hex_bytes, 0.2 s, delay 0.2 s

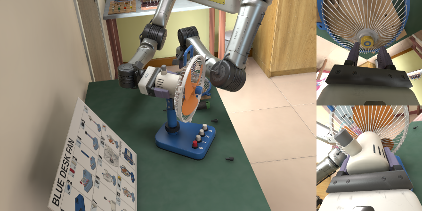R -8 574 984, 90 6 -44, -43 34 -83, 69. L 75 703 1360, -5 98 18, -70 -16 70, 48. Base. Camera 812, -5 55 83, 100 9 0

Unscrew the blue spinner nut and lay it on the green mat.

8008008008008008005E879B7DD7825247099177E0800800800
